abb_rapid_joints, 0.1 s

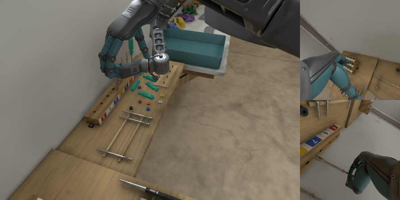R joints -10 50 -44 126 -60 -90 13, 385 -358 183, 30 -95 -12, 95 30 0, 0, tips 18 37 106, 19 53 108, 7 45 63, -10 42 56. L joints 91 23 -78 108 58 -96 79, 514 -7 422, 0 0 -100, -100 0 0, 96, tips 15 12 123, 21 -106 124, 4 -106 125, -13 -107 122. Torso joints 617. Base. Camera 733 369 667, -46 -60 -65, -79 61 0
T_ROB_R: MoveAbsJ [-10.0,49.5,-44.3,125.7,-59.7,-89.8,13.1], vmax, fine, tool0;
T_ROB_R: g_MoveTo 0.0;
T_ROB_R: Set_thumb [17.7,37.4,105.7];
T_ROB_R: Set_index [19.4,52.6,108.0];
T_ROB_R: Set_middle [6.7,44.6,62.9];
T_ROB_R: Set_ring [-10.0,42.4,55.9];
T_ROB_L: MoveAbsJ [91.1,23.2,-77.8,107.6,57.8,-96.4,79.0], vmax, fine, tool0;
T_ROB_L: g_MoveTo 96.0;
T_ROB_L: Set_thumb [15.1,12.0,123.1];
T_ROB_L: Set_index [21.1,-105.7,124.2];
T_ROB_L: Set_middle [4.0,-106.3,125.3];
T_ROB_L: Set_ring [-12.5,-106.9,121.6];
Set_torso [616.7];
Set_base [0.0,0.0,0.0];

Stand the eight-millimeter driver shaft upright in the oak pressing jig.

T_ROB_R: MoveAbsJ [-11.5,54.7,-42.3,125.7,-56.8,-89.2,17.4], vmax, fine, tool0;
T_ROB_R: Set_thumb [19.7,43.4,103.7];
T_ROB_R: Set_index [20.3,46.9,104.7];
T_ROB_R: Set_ring [-10.0,43.4,55.9];
T_ROB_L: MoveAbsJ [91.2,23.1,-77.7,107.5,57.9,-96.4,79.0], vmax, fine, tool0;
Set_torso [615.8];
Set_base [0.0,-0.1,0.0];
